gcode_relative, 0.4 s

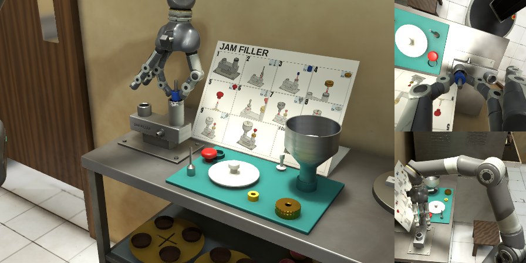R 600 59 185, -10 -4 -99, -72 69 5, 20, tips 0 -23 176, 30 108 170, 0 20 178, -30 107 171. Base. Camera 261 -991 562, 32 85 -41, 93 -36 -1

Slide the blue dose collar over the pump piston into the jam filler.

G91 G1 X3.4 Y-13.6 Z46.0 A0.1 B0.0 C-0.5 S40.3
M100 (thumb) 0.0 -12.4 0.3
M100 (index) 0.0 8.5 -5.4
M100 (middle) 0.0 13.1 0.5
M100 (ring) 0.0 7.7 -5.9
